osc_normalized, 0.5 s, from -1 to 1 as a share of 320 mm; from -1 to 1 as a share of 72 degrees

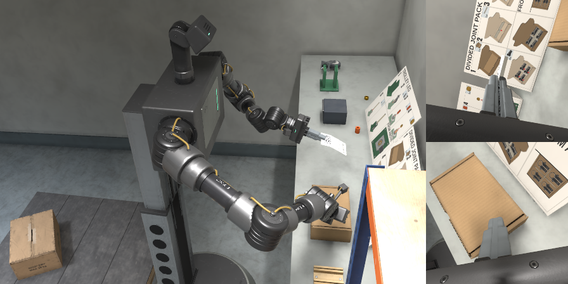R 587 -82 143, 23 60 -77, 93 -36 0, 0. L 512 233 234, 95 -18 -25, -26 -2 -97, 0. Base. Camera 529 -1276 1394, -24 75 -62, 97 24 -7

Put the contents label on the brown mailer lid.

[0.000, 0.000, 0.000, 0.000, 0.000, 0.000, 1.00, 0.026, -0.400, -0.168, 0.003, -0.038, 0.000, 1.00, 0.000, 0.000, 0.000]
